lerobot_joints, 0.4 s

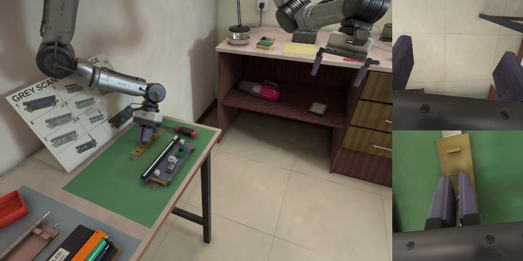R joints -9 30 -75 93 -25 -89 -37, 98 -213 36, 29 -49 -82, -86 -51 0, 8. L joints 27 25 -25 95 50 -97 145, 524 195 323, 6 -33 -94, -91 -40 8, 94. Torso joints 658. Base. Camera 847 -447 621, -68 42 -60, 55 83 -4
{"right_j1.pos": -9.5, "right_j2.pos": 29.7, "right_j3.pos": -75.1, "right_j4.pos": 92.7, "right_j5.pos": -25.1, "right_j6.pos": -89.1, "right_j7.pos": -36.7, "right_grip.pos": 8, "left_j1.pos": 27.3, "left_j2.pos": 24.7, "left_j3.pos": -25.2, "left_j4.pos": 95.4, "left_j5.pos": 49.9, "left_j6.pos": -96.9, "left_j7.pos": 144.9, "left_grip.pos": 100, "t1.pos": 658.3, "forward.pos": 0.0, "left.pos": 0.0, "turn_left.pos": 0.0}

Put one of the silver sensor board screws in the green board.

{"right_j1.pos": -8.0, "right_j2.pos": 30.8, "right_j3.pos": -73.8, "right_j4.pos": 100.7, "right_j5.pos": -23.5, "right_j6.pos": -94.9, "right_j7.pos": -41.3, "right_grip.pos": 0, "left_j1.pos": 27.4, "left_j2.pos": 24.7, "left_j3.pos": -25.2, "left_j4.pos": 95.3, "left_j5.pos": 50.0, "left_j6.pos": -96.9, "left_j7.pos": 144.8, "left_grip.pos": 100, "t1.pos": 658.3, "forward.pos": 0.0, "left.pos": 0.0, "turn_left.pos": 0.0}
